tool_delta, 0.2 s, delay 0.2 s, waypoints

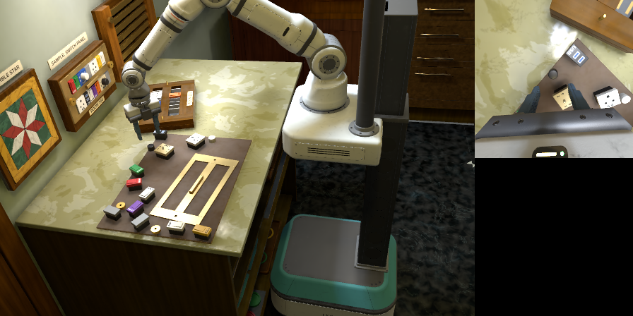R -387 854 1308, 0 100 1, 86 0 51, 55. Base. Camera 940, -6 60 80, 100 9 0

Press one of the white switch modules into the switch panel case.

R383443499500499471500 B501500500
